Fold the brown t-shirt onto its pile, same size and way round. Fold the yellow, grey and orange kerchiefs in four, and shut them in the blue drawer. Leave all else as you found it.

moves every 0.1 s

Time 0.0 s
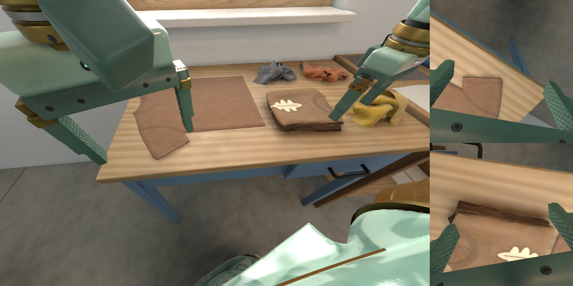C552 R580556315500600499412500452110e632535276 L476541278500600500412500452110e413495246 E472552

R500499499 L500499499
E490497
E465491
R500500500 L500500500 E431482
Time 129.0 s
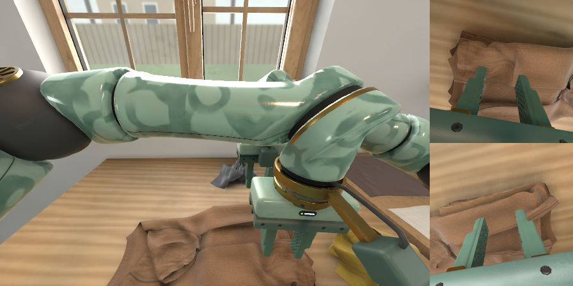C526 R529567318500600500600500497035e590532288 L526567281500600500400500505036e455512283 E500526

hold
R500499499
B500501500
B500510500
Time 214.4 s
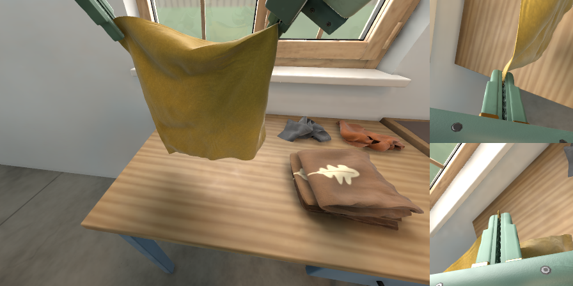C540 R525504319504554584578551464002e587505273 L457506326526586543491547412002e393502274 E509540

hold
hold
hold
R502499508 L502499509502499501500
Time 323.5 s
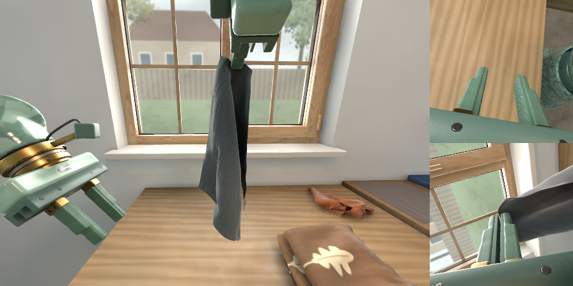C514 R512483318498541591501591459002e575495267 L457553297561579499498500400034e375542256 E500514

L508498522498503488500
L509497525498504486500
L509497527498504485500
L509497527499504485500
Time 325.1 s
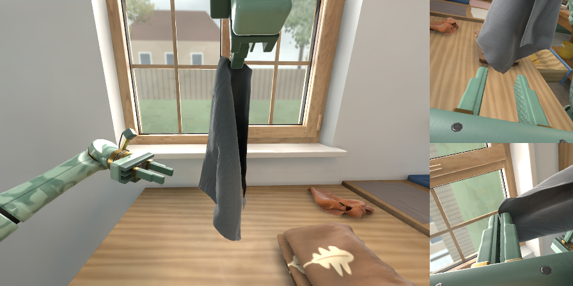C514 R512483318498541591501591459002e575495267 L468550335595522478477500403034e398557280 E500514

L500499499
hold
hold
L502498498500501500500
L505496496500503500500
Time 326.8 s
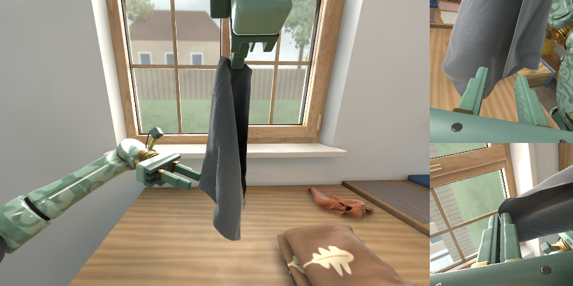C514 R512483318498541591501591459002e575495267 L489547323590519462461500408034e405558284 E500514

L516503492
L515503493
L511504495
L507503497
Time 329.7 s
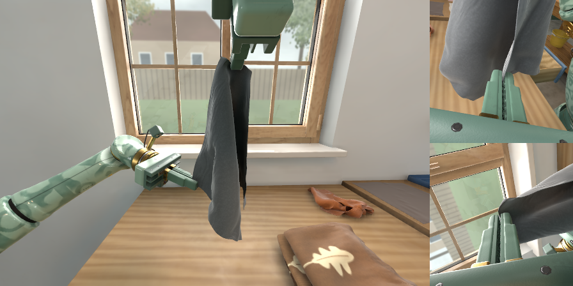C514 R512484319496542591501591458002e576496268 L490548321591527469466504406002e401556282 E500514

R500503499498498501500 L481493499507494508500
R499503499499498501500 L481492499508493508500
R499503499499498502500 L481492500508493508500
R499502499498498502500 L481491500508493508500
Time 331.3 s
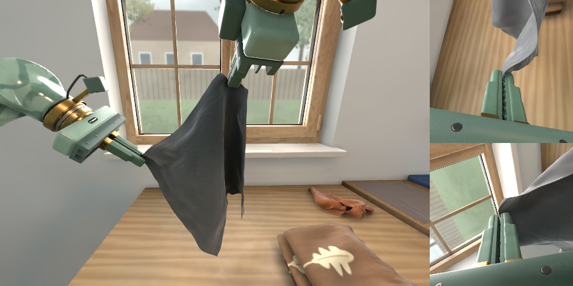C514 R511491319483549586501587450002e580502272 L461533321569568524496538407002e382535263 E500514

R499505500498499501500 L487488499508493508500
R499506499498499501500 L487488499508493508500
R499506499498498502500 L487488499508493508500
R499507499497498502500 L487488499508493508500
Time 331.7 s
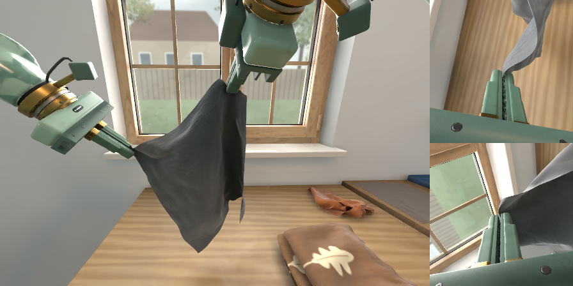C514 R510493320480551584501585448002e581503273 L455528321558572538500547412002e381530260 E500514

R499507500497498501500 L488487499508493508500
R499507500498498501500 L488486499508493508500
R499507500498498501500 L488486499508493508500
R499508500498498501500 L489486498508493508500
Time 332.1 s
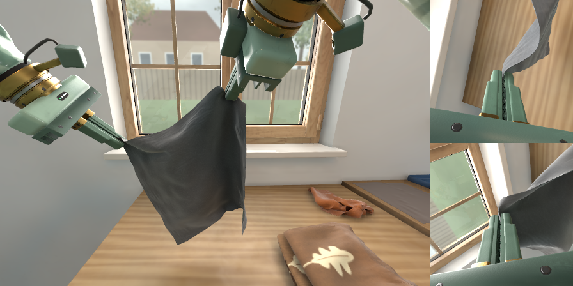C514 R509497320477554581501583445002e583505275 L450523321545573552502557418002e380526256 E500514

R498508500498498502500 L489485498508493508500
R498508499498498502500 L489485498508493508500
R498509499497498501500 L489485498508493508500
R498509499497498501500 L490484498508493507500
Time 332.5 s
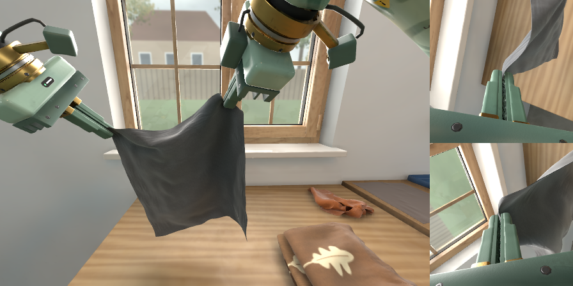C514 R509501320473556578501581442002e584508276 L444516320529570565503567426002e380521253 E500514

R498509500497499501500 L490484498508493508500
R499509500498499501500 L491484498508493508500
R499509500498498501500 L492485498507493507500e504491498
R498507500498498501500 L494487498506494506500e505495503
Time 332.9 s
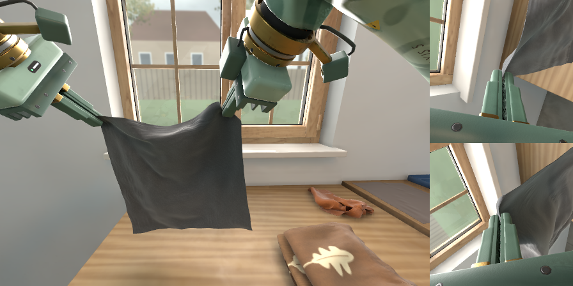C514 R508505320471558576501580439002e585510278 L441511320517566574502574433002e382517251 E500514

R499505500 L496490498504496505500e504497503
R499504499499500501500 L496493499503497503500e502499502
hold
R500500499 L500498499501500501500
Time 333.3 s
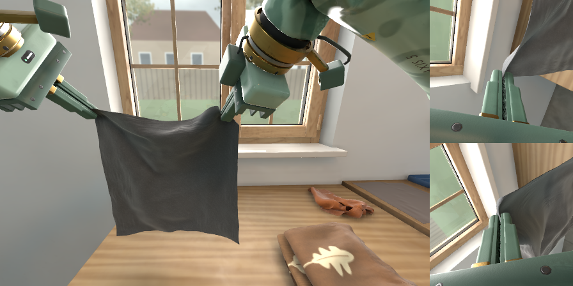C514 R507507320469559575501578438002e585511278 L439507319508562578502578437002e383516252 E500514

hold
hold
hold
hold
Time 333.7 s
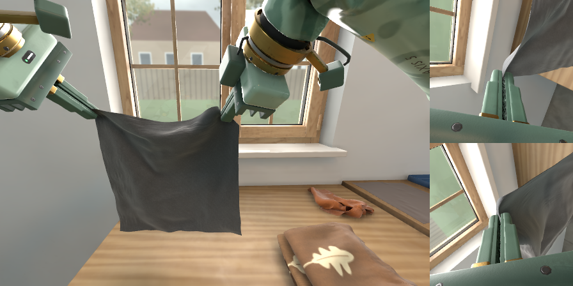C514 R507507321469559574501578438002e585512278 L439507319508562578501578438002e383516252 E500514

hold
hold
hold
hold
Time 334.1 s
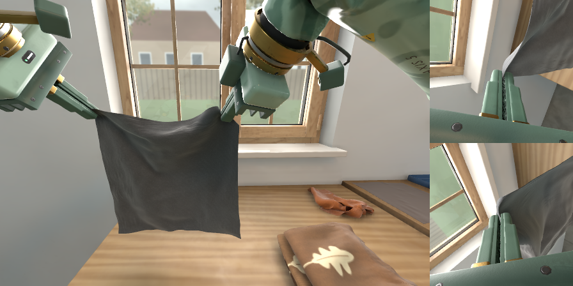C514 R507507321469559575501578438002e585512278 L439507319508562578501578437002e383516252 E500514

hold
hold
hold
hold
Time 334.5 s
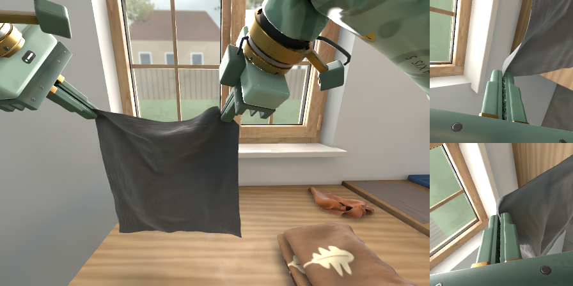C514 R507507321469559575501578438002e585512278 L439507319508562578501578437002e383516252 E500514

hold
E502503
E509522
E521552
E533582
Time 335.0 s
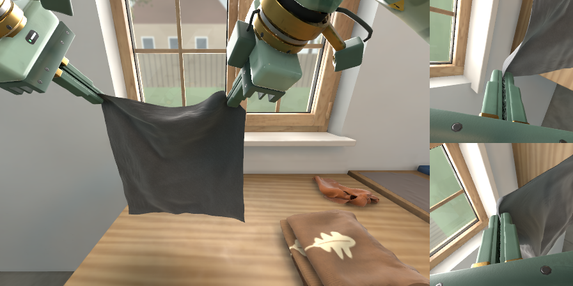C518 R510505320472559575499578438002e587510276 L442505321511562578499578437002e384514256 E502519

E539598
E537592
E526565
hold
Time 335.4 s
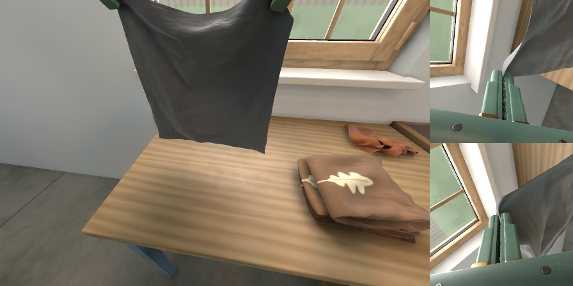C541 R526495319484559579489578439002e594499263 L458495331523562575489578438002e390504276 E511541

hold
hold
hold
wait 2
R499500493499500500500 L498500493499500500500
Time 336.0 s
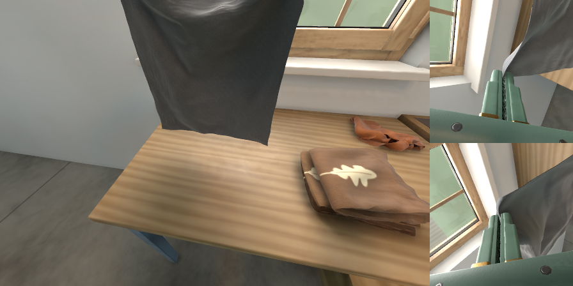C543 R527494319485559579488578439002e594498262 L459494332524562575488578439002e391503277 E512543

R498502486498500500500 L496502486498500500500
R496504478496500501500 L493504478496500501500
R495506473494500501500 L492506474495500501500e495503497
R494508471493500501500 L492508472494500501500
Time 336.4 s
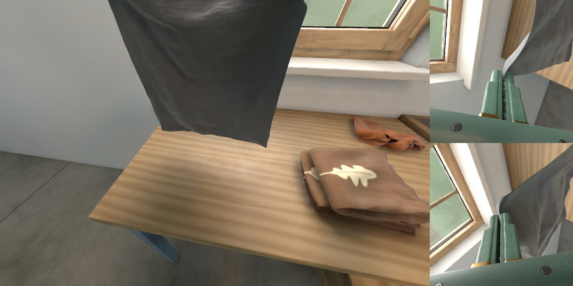C543 R525496311484563576488575435002e595495259 L457496324523566572488575435002e389504275 E512543

R495511472492500501500 L492510472492500501500
R495513475491500501500 L492512475492500502500
R496514479491500501500e501498497 L494514479492500502500
R497515485491499502500 L495515486492500502500
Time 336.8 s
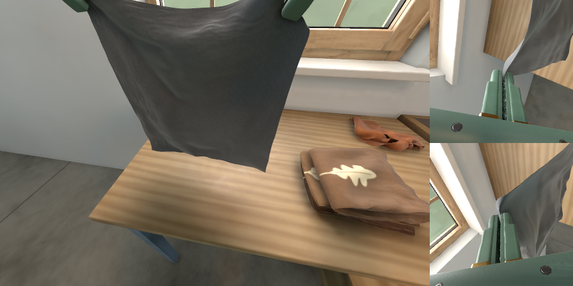C543 R523501301483571568486567427002e596492256 L454501314522574564487567427002e386504273 E512543

R498515490492499502500 L497516491492500501500
R500516496494500501500 L499516496493500501500
R501518502495500500500 L501518502495500501500
R502521509496500501500 L502521509497500501500
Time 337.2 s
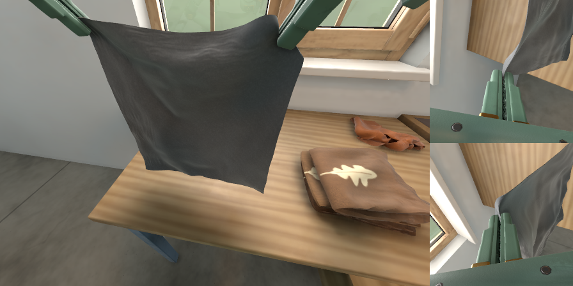C543 R522507299481576562486561422002e597495257 L453507312521579557486560421002e385507273 E512543

R502523513497500501500 L503523513497500500500
R502522515498500501500 L502522515498500500500
R503520514498500500500 L502520515498500500500
R503519514499500500500 L503519515
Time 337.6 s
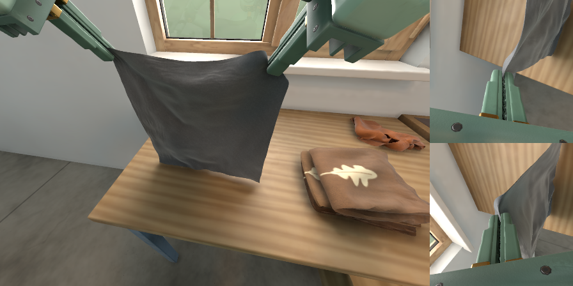C543 R524517305480579558485557419002e599501262 L454517318520582554485557419002e385511276 E512543

R503519515 L504519515
R503518516 L503518516
R503517516 L503517517
R503516517 L503517517
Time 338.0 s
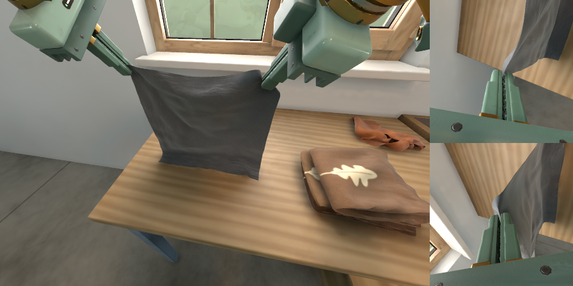C543 R525525312481579558486556419002e600508265 L456525325520582553485557419002e385516279 E512543

R503516517 L504517517
R503517518 L504517518
R503516518 L504516518
R503516518 L503516518
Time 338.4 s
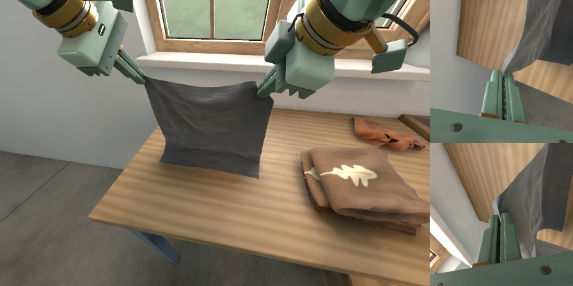C543 R526532320481579558486556419002e600516268 L457533333520582553485557419002e386519281 E512543

R503515518 L503516517
R504515518501500501500e499521507 L504516518
R504515518 L504515518501499500500
R503515518 L504515518e504504505
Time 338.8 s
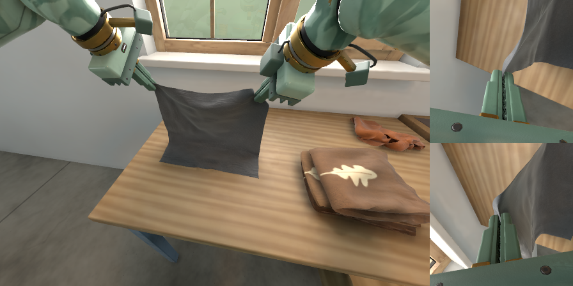C543 R528540328480579558485557419002e600524271 L459540341520582554485557419002e387523284 E512543

R503515518 L503515518501500500500
R503515518 L503514519
R503515519501500500500 L504515519
R503514519 L504515519
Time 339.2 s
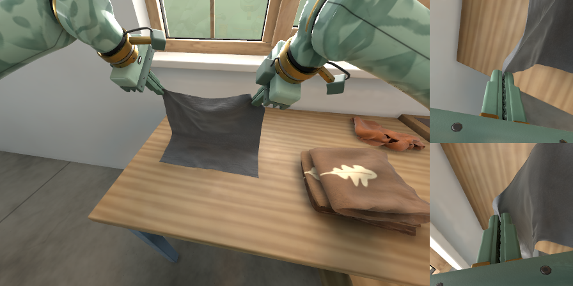C543 R529546335480579559485557419002e598530273 L460545348520582554485557419002e390525287 E512543

R504513519 L504514519
R504513519 L504513519501500500500
R503513520501500500500 L504513520
R503512520 L504513520501500499500
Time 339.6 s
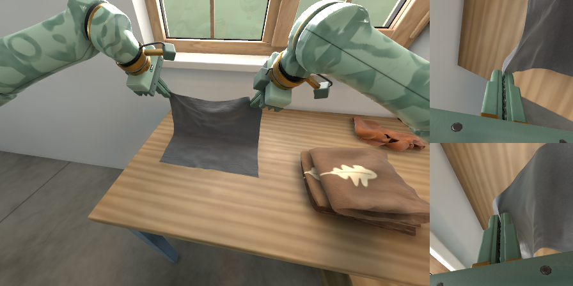C543 R531552345481578559486558419002e596536275 L462552357520581555485558420002e393528290 E512543

R504512521 L504512520501500499500
R504511521502500500500 L504511520502500499500
R503511521 L504511521502500500500
R504510521502500500500 L504511521502500500500
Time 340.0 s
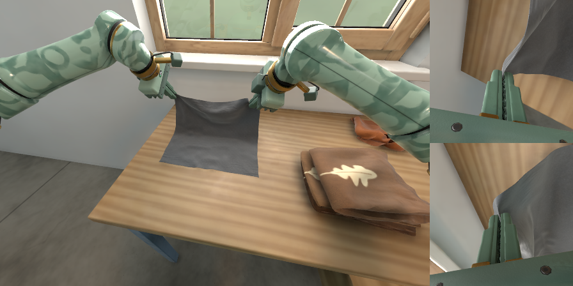C543 R532557353481577560486559420002e593540276 L463557365521580556486559421002e397531293 E512543

R504510521502500500500 L505510521502500500500
R504509521503501500500 L504510521502500499500
R504509521503501500500 L504509521502499499500
R503508520502500500500 L504508520503499499500
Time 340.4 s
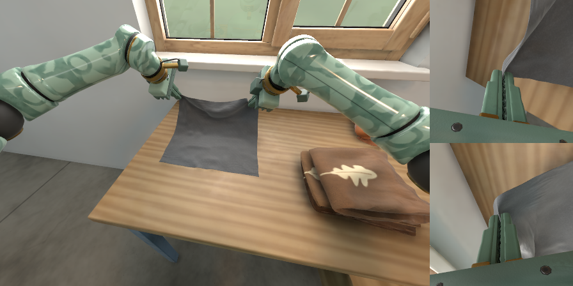C543 R534562363481575563486561422002e590544278 L465562376521579558486561422002e402534297 E512543

R503506518502500500500 L504506518
R502504513 L503504513
R501503509 L501503508501500500500
R501501504 L501501504
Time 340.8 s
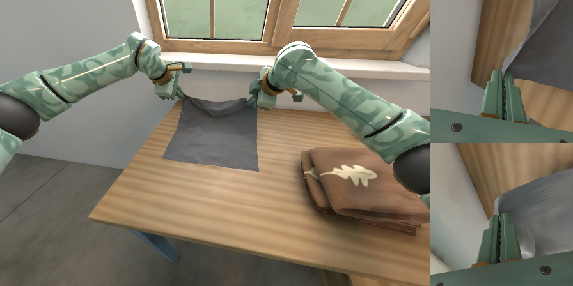C543 R535565369481574564486563423002e586545279 L466565382521577560487563423002e405536299 E512543

hold
hold
hold
hold
R499497497 L499497496
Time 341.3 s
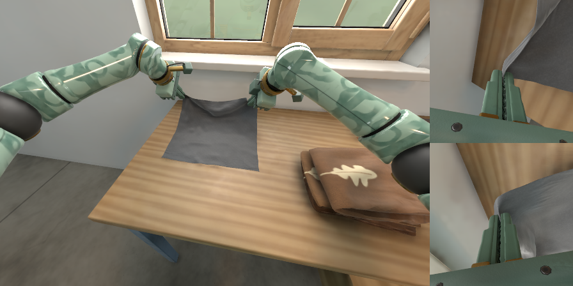C543 R535565370481574564486563423002e586545279 L466565382521577560486563424002e405536299 E512543

R499495493 L499495493
R499492489500499501500 L498492488499500500500
R499491486 L498491485
R499490483499499501500 L497490481499501501500
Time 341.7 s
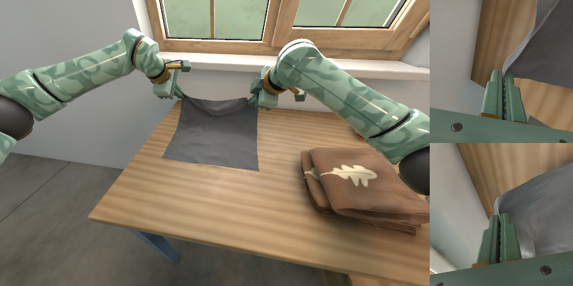C543 R535563367480574564486563423002e589544278 L466563379521577560487563423002e403534297 E512543

R497490481499499502500 L496489479499501501500
R497491480499499502500 L496490478498500500500
R496493480 L496493478498500500500
R497495480499499501500 L496496478
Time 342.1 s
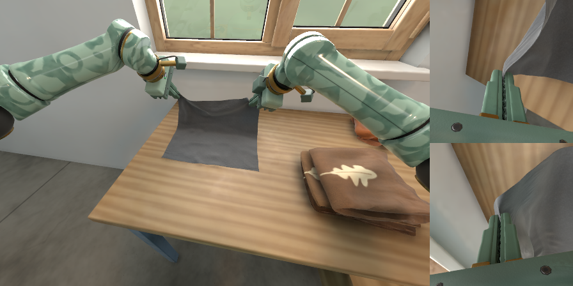C543 R534559358478574563486562423002e593544276 L464559370521579558486561422002e398532294 E512543

R496497479498499501500 L496498478498500501500
R497500478498499501500 L496500477
R496501478 L497501476498500500500
R496502478498500500500 L497501476498500500500
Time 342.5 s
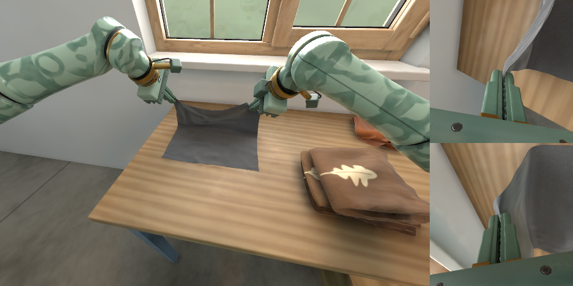C543 R532559349476575562486560421002e597543274 L463559360521580557486560421002e393532291 E512543

R496502478498500500500 L496502477498500501500
R496503478498500500500 L496503477498500501500
R496504478498500500500 L496503477498500500500
R496504478497500501500 L496503477498500500500
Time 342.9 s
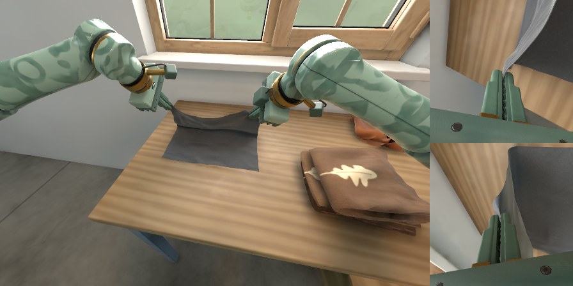C543 R530560340476576560486558420002e600543272 L461560351520581555485558420002e389532287 E512543

R497504478 L496504477497500501500
R497506479498500500500 L496506478
R496508479498500500500 L496508479498500500500
R496510479497500500500 L496510479498500500500
